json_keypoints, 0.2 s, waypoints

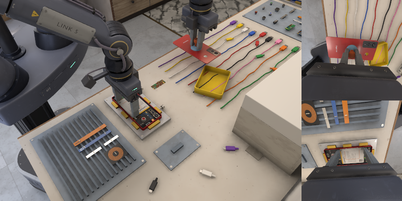R 469 -64 836, 0 0 -100, -89 46 0, 75. L 592 235 879, 0 0 -100, 89 -46 0, 18. Camera 738 -456 1372, -29 60 -75, 92 39 -5
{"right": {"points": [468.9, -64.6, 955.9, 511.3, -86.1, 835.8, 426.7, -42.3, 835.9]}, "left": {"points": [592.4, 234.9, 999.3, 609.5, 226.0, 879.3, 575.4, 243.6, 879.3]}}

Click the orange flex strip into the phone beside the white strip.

{"right": {"points": [467.8, -66.4, 966.2, 509.2, -89.5, 846.2, 426.2, -42.8, 846.3]}, "left": {"points": [592.3, 234.8, 999.4, 601.4, 230.2, 879.4, 583.3, 239.5, 879.4]}}
